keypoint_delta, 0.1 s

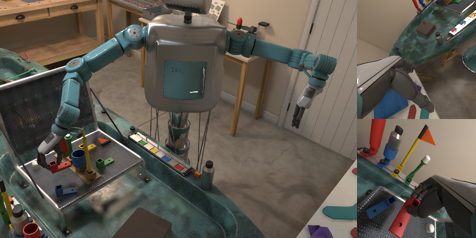R -448 930 1015, 3 100 -3, -79 1 -62, 23, tips 15 23 124, 24 61 125, 6 61 125. L 548 711 1142, 19 95 24, 59 -31 75, 96, tips 15 12 123, 21 -106 124, 4 -106 125. Base. Camera 1066, 4 55 83, 100 -6 0

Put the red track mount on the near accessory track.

R548481488487500490511500508t501514497i499494498m500494498 L500500500 B500500500
